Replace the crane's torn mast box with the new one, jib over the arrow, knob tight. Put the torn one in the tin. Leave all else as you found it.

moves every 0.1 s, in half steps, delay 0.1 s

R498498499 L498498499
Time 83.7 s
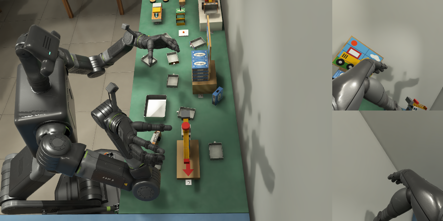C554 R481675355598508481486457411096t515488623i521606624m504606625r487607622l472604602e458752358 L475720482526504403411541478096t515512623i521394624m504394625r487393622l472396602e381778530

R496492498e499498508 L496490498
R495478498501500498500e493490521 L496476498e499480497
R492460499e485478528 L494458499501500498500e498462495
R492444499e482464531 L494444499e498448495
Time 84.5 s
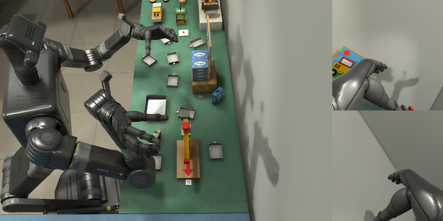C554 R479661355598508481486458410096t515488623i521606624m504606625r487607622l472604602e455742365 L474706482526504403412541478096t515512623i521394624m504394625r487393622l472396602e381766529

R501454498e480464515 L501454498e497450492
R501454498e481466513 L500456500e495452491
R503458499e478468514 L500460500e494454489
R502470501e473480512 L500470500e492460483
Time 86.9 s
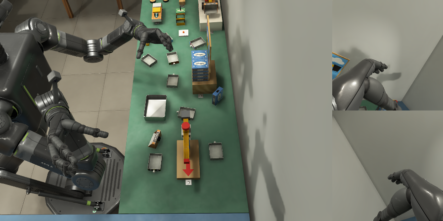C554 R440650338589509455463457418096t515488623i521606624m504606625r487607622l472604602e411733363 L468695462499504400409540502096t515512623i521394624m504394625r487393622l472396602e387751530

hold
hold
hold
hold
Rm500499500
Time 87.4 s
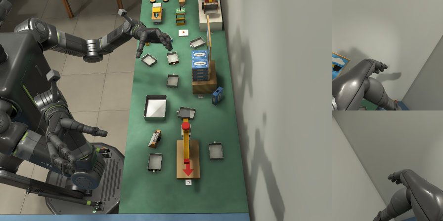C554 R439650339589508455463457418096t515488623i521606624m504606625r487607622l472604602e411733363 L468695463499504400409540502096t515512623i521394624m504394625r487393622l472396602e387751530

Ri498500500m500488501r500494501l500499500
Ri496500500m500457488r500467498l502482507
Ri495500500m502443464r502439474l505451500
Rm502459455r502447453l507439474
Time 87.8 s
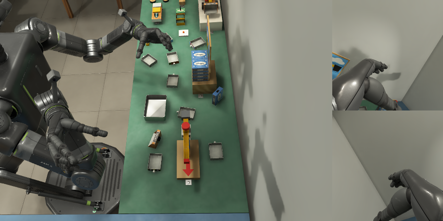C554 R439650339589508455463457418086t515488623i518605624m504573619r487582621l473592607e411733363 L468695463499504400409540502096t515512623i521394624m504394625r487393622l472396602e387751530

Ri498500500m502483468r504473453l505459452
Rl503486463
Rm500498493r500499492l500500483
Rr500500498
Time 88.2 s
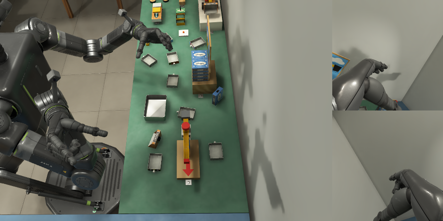C554 R439650339589508455463457418072t515488623i515605624m506544577r490540570l478538563e411733363 L468695463499504400409540502096t515512623i521394624m504394625r487393622l472396602e387751530

Rr500500498l500501497
Rr500500498 Li501500500r500507501l500501500
Rr500500498 Li502500500m501500500r500533498l502518507
Rr500500498 Lm502500500r502561474l505549500
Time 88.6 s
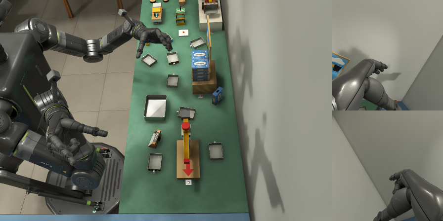C554 R439650339589508455463457418072t515488623i515606624m506543575r490540568l478539560e411733363 L468695463499504400409540502096t515512623i522395624m504394625r487399622l472398603e387751530

Rl501500500 Lr502553453l507561474
Li501500500r504527453l505541452
Ll503514463
Lr500501492l500500483
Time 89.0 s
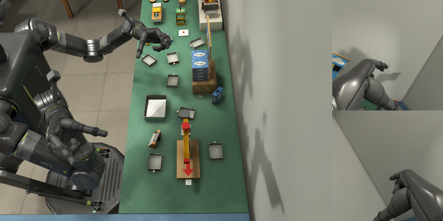C554 R439650339589508455463457418072t515488623i515606624m506543575r490540566l479539560e411733363 L468695463499504400409540502096t515512623i523395624m506394625r490460573l479462569e387751530

Lr500500498
Lr500500498l500499497
R496496498499502497500 Lr500500498
R497492497498504495500 Lr500500498
R495486496498506490500
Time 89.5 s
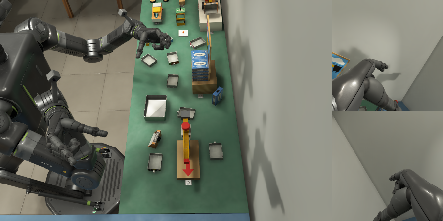C554 R439650339589508455462457418072t515488623i515606624m506543575r490540566l479539560e411733363 L468695463499504400409540502096t515512623i524395624m506394625r490460568l478461560e387751530

R494482495498508486500 Lr500499499
R492474494496510481500
R492470494493512477500 Lr500500499
R491464496488514473500
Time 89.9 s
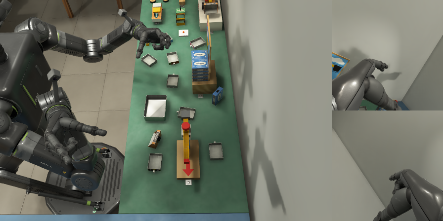C554 R439646337587500451455459421072t515488623i515606624m506543575r490540566l479539560e411733362 L468695463499504400409540502096t515512623i524395624m506394625r490460567l478461560e387751530

R489460500483514469500
R489454506480514467500
R489450515475512463500
R491448525469512462500e489504480
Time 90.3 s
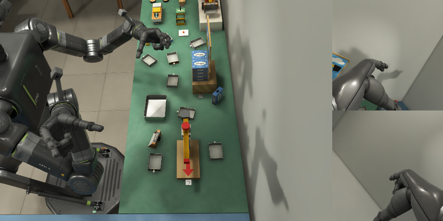C554 R437638337580478444440462429072t515488623i515606624m506543575r490540566l479539560e409734359 L468695463499504400409540502096t515512623i524395624m506394625r490460566l478461560e387751530

R494448537462508461500e487506479
R501450551455504463500e486504476
R507454567447500466500e486504472
R519464581441494471500e484504471
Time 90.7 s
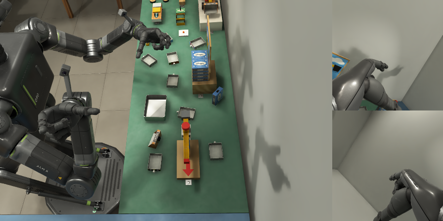C554 R436627344567446449427464442072t515488623i515606624m506543575r490540566l479539560e407734355 L468695463499504400409540502096t515512623i524395624m506394625r490460566l478461560e387751530

R532474595435488478500e483504470
R548490609430482486500e481502470
R565510621426478498500e480502467
R583536624423474510500e478502466
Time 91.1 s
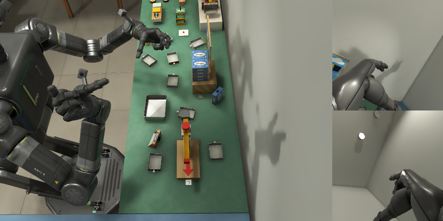C554 R443621366559420487424451456072t515488623i515606624m506543575r490540566l479539560e403735348 L468695463499504400409540502096t515512623i524395624m506394625r490460566l478461560e387751530

R599562621424472523500e478500466
R616592613426470537500e477500463
R626620600431470552500e477498463
R618628599439470563500e485496474
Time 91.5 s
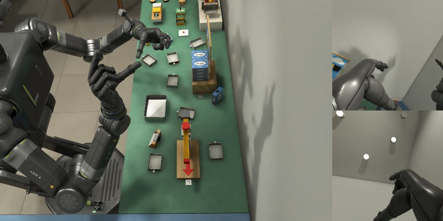C554 R461632388568432529439426472072t515488623i515606624m506543575r490540566l479539560e401735344 L468695463499504400409540502096t515512623i524395624m506394625r490460566l478461560e387751530

R596618608448472567500e502490490
R582600611457474568500e517484505
R578592600462480571500
R575588577468488571500
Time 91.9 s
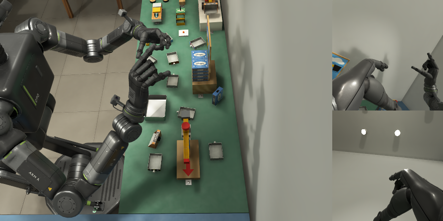C554 R482658410578481560479402496072t515488623i515606624m506543575r490540566l479539560e400734341 L468695463499504400409540502096t515512623i524395624m506394625r490460566l478461560e387751530

R568592563472494573500e532474521
R560592551474498574500e534472522
R551592538475504572500e534468522
R541592527475510570500e531470523
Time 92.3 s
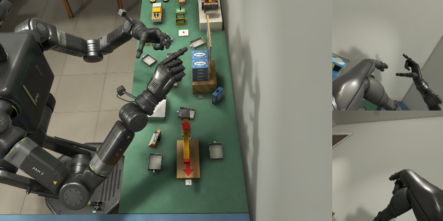C554 R496678423572530563527405515072t515488623i515606624m506543575r490540566l479539560e406729345 L468695463499504400409540502096t515512623i524395624m506394625r490460566l478461560e387751530

R531588514477516566500e530470522
R523584502478520565500e528468521
R517578490479524561500e526468520
R510570483481528557500e523468521
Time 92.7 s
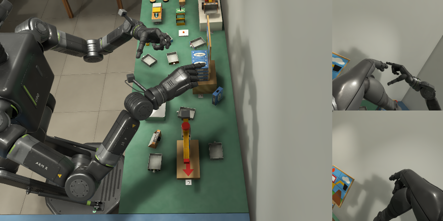C554 R503698426554568550567429523072t515488623i515606624m506543575r490540566l479539560e412723349 L468695463499504400409540502096t515512623i524395624m506394625r490460566l478461560e387751530

R502562475481532553500e522470521
R497554468481534548500e520470520
R492544464481536542500e519472517
R487536461483536538500e517472516
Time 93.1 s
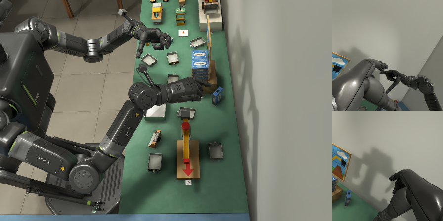C554 R504712421534589532591460513072t515488623i515606624m506543575r490540566l479539560e416717353 L468695463499504400409540502096t515512623i524395624m506394625r490460566l478461560e387751530

R483528460485536535500
R482522461484536530500
R481518463486534527500
R480510467486532522500
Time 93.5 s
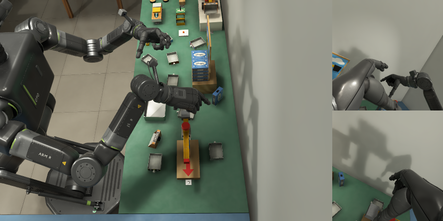C554 R501718413518597516598483493072t515488623i515606624m506543575r490540566l479539560e419713356 L468695463499504400409540502096t515512623i524395624m506394625r490460566l478461560e387751530

R479504469487530520500
R480502471488526517500
R483500475492522514500
R484500477493518510500
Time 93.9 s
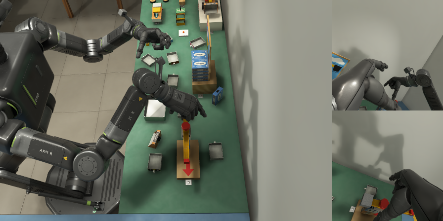C554 R497720406506600505596495474072t515488623i515606624m506543575r490540566l479539560e421709359 L468695463499504400409540502096t515512623i524395624m506394625r490460566l478461560e387751530

R486496483494516508500
R490496489495512506500
R494496493
R495498496497502501500
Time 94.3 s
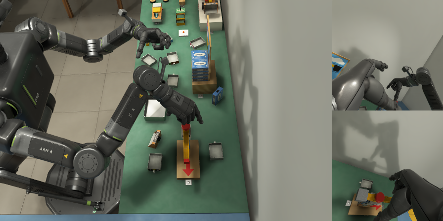C554 R494720403500600501593500464072t515488623i515606624m506543575r490540566l479539560e422708360 L468695463499504400409540502096t515512623i524395624m506394625r490460566l478461560e387751530

hold
hold
R498498499
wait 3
R496496498
hold
R496496498
hold
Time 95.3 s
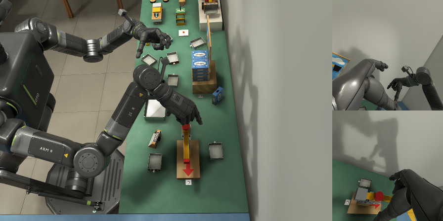C554 R494720402500600500593500463072t515488623i515606624m506543575r490540566l479539560e422707360 L468695463499504400409540502096t515512623i524395624m506394625r490460566l478461560e387751530

hold
Rt500504501i500496501 L501498492505498502500t500496501i500507501m500504500
Rt500510502i500491502 L507496485513498506500t500490501i500513501m500510500
Rt500512501i500488501 L514498478524496511500t500489501i500514500m500512500
Rt500512500i500487500 L518502473529494513500t500487500i500511500m500512500
